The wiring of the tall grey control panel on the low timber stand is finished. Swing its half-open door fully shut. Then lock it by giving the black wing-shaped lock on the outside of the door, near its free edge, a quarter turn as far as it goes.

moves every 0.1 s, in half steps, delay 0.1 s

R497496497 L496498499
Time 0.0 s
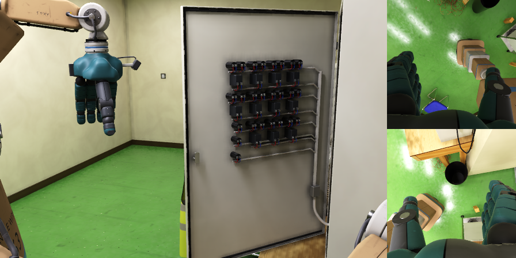C512 R571619393506592538586515451157t500404681i543593684m514593684r486593684l457593684e501592330 L434541499501600501541500409156t500597680i543407683m514407683r486407683l457407683e351469484

R497502497 L494502497
R499512499e504510507 L494512497e513506493
R499528499e504528507 L497526497e514522491
R497540497e503540506 L497540497e514534491
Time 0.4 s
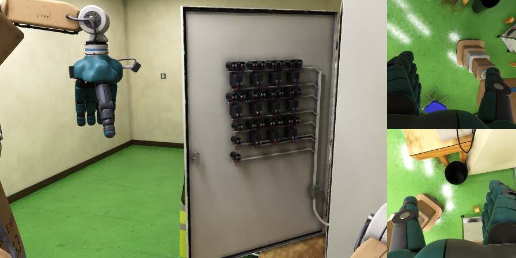C512 R571621393506592538586515451157t500404681i543593684m514593684r486593684l457593684e501594330 L434544499501600500541500409156t500597680i543407683m514407683r486407683l457407683e351470484

R497548497e500544506 L497550497e514538497
R497548497e500542506 L494548497e513538498
R499544499e502540507 L494544497e513534495
R499538499e504538507 L494540497e513532493
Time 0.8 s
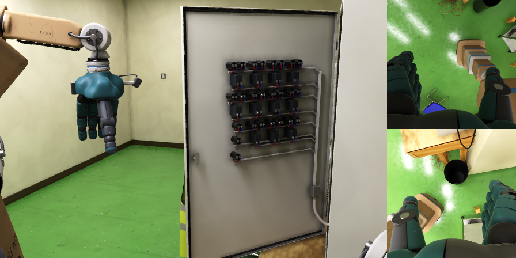C512 R571632393506592538586515451157t500404681i543593684m514593684r486593684l457593684e500604330 L434554499501600500542500409156t500597680i543407683m514407683r486407683l457407683e351480485

R497536497e504538507 L496538499e514532491
R497536497e504538507 L496536499e514532491
R500536497e504536507 L497536497e513532493
R499538499e504536507 L496538496e513532493
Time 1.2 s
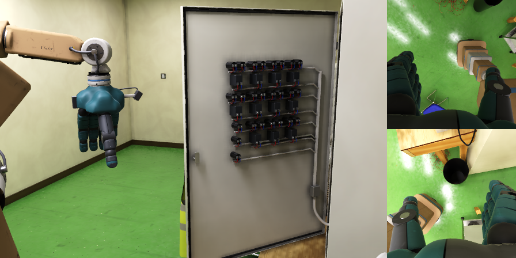C512 R570641393506592538586515451157t500404681i543593684m514593684r486593684l457593684e500613330 L434563499501600500542500409156t500597680i543407683m514407683r486407683l457407683e351489485

R499536499e504536507 L494538497e513532493
R497530497e506534506 L496530499e513532490
R497516497e509524505 L496516499e512522487
R499502499
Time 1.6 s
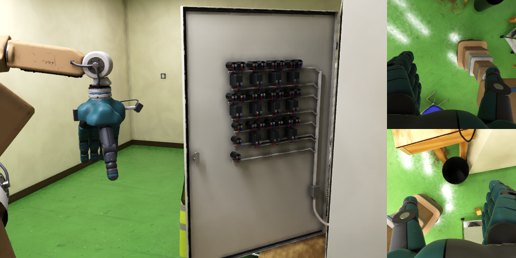C512 R571649393506592538586515451157t500404681i543593684m514593684r486593684l457593684e501621330 L434571499501600500542500409156t500597680i543407683m514407683r486407683l457407683e351498485

hold
hold
R497500497
hold
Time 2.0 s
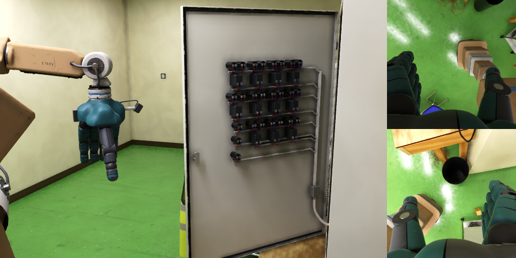C512 R571649393506592538586514451157t500404681i543593684m514593684r486593684l457593684e501623330 L434571499501600501542500409156t500597680i543407683m514407683r486407683l457407683e351500485

L503500514497496494500t500495500i500505500m500505500r500505500l500505500
L514500549491486486500t500489500i500511500m500511500r500511500l500511500
L522504582485478481500t500488500i500512500m500512500r500512500l500512500
L523508594483476481500t500489500i500511500m500511500r500511500l500511500
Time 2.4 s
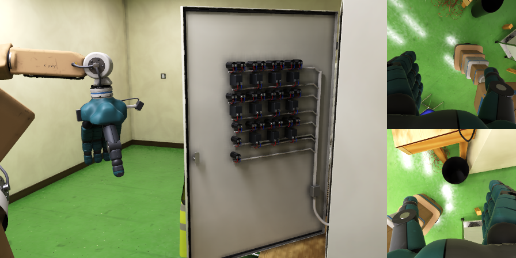C512 R571649393506592538586515451157t500404681i543593684m514593684r486593684l457593684e501623330 L437571506508600496547493412151t500590681i543414684m514414684r486414684l457414684e350505491

L523508594483476478500t500490499i500511500m500511500r500511500l500511500
L520506589485476478500t500490500i500511500m500511500r500511500l500511500
L517506586485476478500t500490500i500511500m500511500r500511500l500511500
L515508586487476476500t500490500i500511500m500511500r500511500l500511500
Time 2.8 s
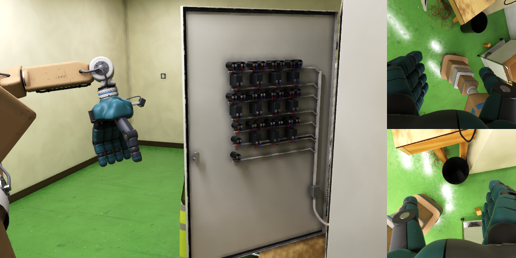C512 R571649394506592538586514451157t500404681i543593684m514593684r486593684l457593684e501623330 L443574527525596485559472424125t500578681i543427684m514427684r486427684l457427684e349522508

L512510586487476476500t500490500i500511500m500511500r500511500l500511500
L509512586487476476500t500490500i500511500m500511500r500511500l500511500
L506512583490476476500t500490500i500511500m500511500r500511500l500511500
L503512581491476475500t500490500i500510500m500510500r500510500l500510500e498558526
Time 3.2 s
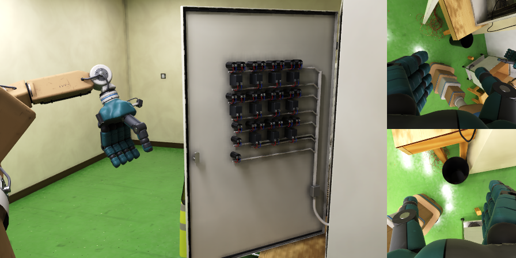C512 R571649393506592538586515451157t500404681i543593684m514593684r486593684l457593684e501623330 L447576547544587480565453439103t500568681i543440684m514440684r486440684l457440684e349533515

L500514578490474473500t500490500i500504500m500504500r500504500l500504500e496546521
L497516578490474473500t500490500i500504500m500504500r500504500l500504500e499526510
L493516574492476473500t500496500e497510503
L492516569492476473500t500500499i500501500m500501500r500501500l500501500e496520504
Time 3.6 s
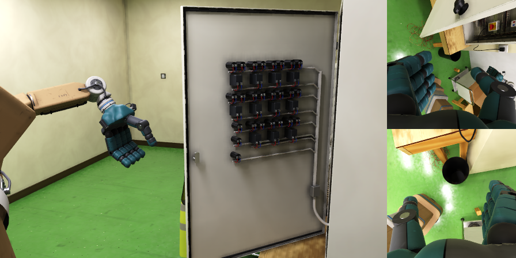C512 R571649393506592538586515451157t500404681i543593684m514593684r486593684l457593684e501623330 L449580566563575482563436456086t500559681i543447684m514447684r486447684l457447684e348542519

L490518565492474473500t500496500i500501500m500501500r500501500l500501500
L490518562492474473500t500492499i500503499m500503499r500503499l500503499
L496518560494474475500t500499500i500501500m500501500r500501500l500501500
L503518555495474473500t500497500i500502500m500502500r500502500l500502500
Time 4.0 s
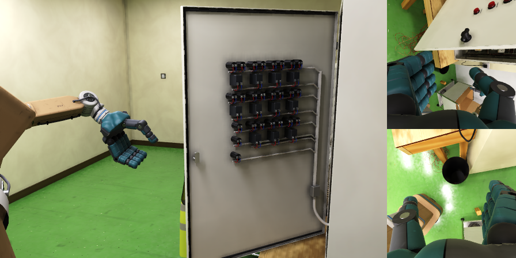C512 R571649393506592538586515451157t500404681i543593684m514593684r486593684l457593684e501623329 L449584582579560490555422471080t500555681i543449683m514449683r486449683l457449683e347548520

L517520549495474473500t500501500i500499500m500499500r500499500l500499500
L532518545492474473500t500499500
L552516538492474473500t500500499
L573518534492474473500t500500499
